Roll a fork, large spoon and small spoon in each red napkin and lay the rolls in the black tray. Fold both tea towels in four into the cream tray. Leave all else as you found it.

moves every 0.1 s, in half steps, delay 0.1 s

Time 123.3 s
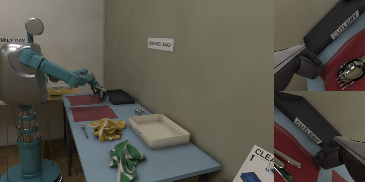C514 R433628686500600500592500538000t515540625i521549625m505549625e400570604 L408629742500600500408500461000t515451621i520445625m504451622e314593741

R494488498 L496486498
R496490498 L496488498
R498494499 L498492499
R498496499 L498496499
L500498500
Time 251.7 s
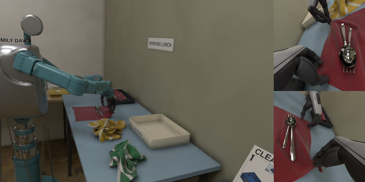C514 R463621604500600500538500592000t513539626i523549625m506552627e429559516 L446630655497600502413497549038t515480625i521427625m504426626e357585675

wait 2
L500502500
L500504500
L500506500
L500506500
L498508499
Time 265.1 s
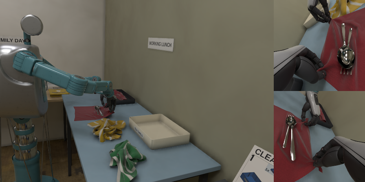C514 R463621604500600500538500592000t513539626i523549625m506552627e429559516 L446631654501600500411501546011t516466623i520442624m504437624e355588675

Li501498501
Lm500500501
Lt500502501
Lt500495499i500503499m500502500
Lt501488497i499507498m500505499
Lt501485495i499510496m500506498
Lt501490497i500506498m500504499
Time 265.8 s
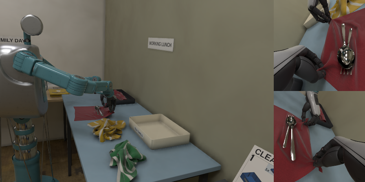C514 R463621604500600500538500592000t513539626i523549625m506552627e429559516 L446631654501600500411501546002t516461622i521447623m504442623e355588675

Lt500496499i500503499m500501500
Lt500499500i500501500m500499501
L497510501t500502501i500500501
Lt500503501i500499501m500498501
Lt500504501
Lt500504501i500498501m500499501
L497512503t500504502i500497502
Lt500504502m500498502
Lt500504502
Lt500499500i500501500m500501500
L497512503t501490497i500506498m500504499
Lt502481493i499512495m500507498
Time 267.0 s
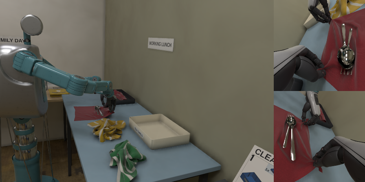C514 R463621604500600500538500592000t513539626i523549625m506552627e429559516 L446631654501600499411501546001t516462623i521448624m504444624e355588675

Lt502480491i499513494m500507497
L497510501t502480492i499514494m500505498
hold
Lt503479491m500503499
L498512504i500515493
Lm500504499
hold
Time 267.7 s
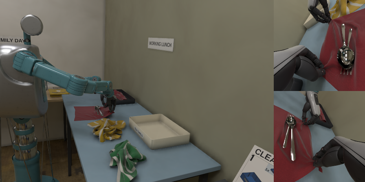C514 R463621604500600500538500592000t513539626i523549625m506552627e429559516 L446631654501600499411501546000t516460623i521448624m504450622e355588675

Lt502479491
Li497515494
hold
Lt503478491i499516493
L498512504m501505498
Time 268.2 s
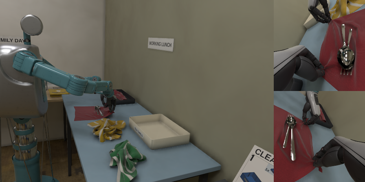C514 R463621604500600500538500592000t513539626i523549625m506552627e429559516 L446631654501600499411501546000t513461623i517448625m504450623e355588675

Li503516493
Lt505477490
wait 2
Li502517493
L497510503
L497508503
L495504502t504476490
L494498504
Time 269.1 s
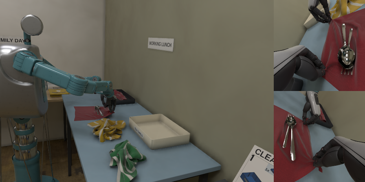C514 R463621604500600500538500592000t513539626i523549625m506552627e429559516 L446631654501600499411501546000t514461623i521450625m504450624e355588675

L494492504
L496486505i498516492m501506497
L497482503i498517492
R501500503 L497480503500498500500t504476489
L495482502500496500500
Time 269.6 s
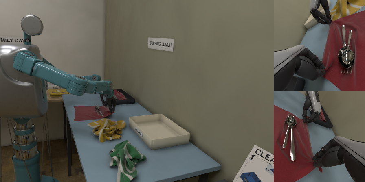C514 R463621604500600500538500592000t513539626i523549625m506552627e429559516 L445628655500600500411500546000t514460624i521449625m505450624e354587676

L495484502502494501500
R500498500 L493486501502494501500
L494486500502494501500
L494488500499494502500
R500500500 L496490500499494502500
